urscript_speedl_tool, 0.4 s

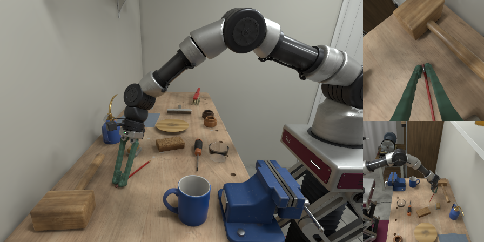R -179 395 491, -21 90 -37, -87 0 49, 8. Camera 413, 1 37 93, 100 -2 0

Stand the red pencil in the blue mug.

speedl(in_tool([0.015, 0.000, -0.029, 0.00, 0.00, 0.00]), a=5)
rq_move(238)
